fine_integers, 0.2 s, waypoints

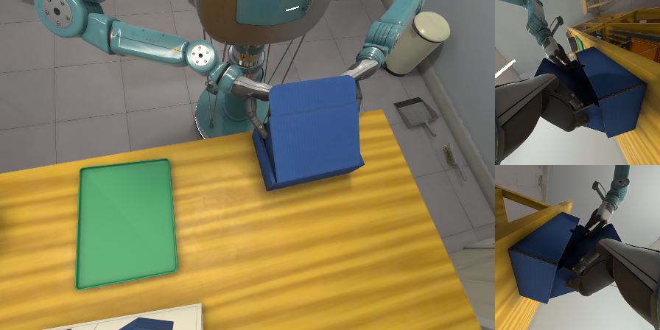R 450 -83 931, 92 12 -38, -7 99 15, 0, tips 16 29 124, 20 42 122, 5 43 123. L 450 117 932, 92 -13 -38, 7 99 -15, 0, tips 15 -28 124, 22 -41 122, 4 -44 123. Base. Camera 676 -268 1449, -28 19 -94, 25 96 12
45010,-8331,93076,340,19671,1969,0,1560,2904,12388,2039,4155,12237,501,4348,12303,44996,11734,93196,-312,19662,-1990,0,1539,-2771,12408,2162,-4057,12201,419,-4374,12303,0,0,0

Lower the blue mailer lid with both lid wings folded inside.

45170,-8243,93083,328,19676,2001,40,1700,4767,11836,1875,3389,11804,501,4123,12176,45136,11746,93182,-308,19677,-1975,0,1529,-2745,12397,2135,-4170,12206,419,-4574,12303,-8,16,1
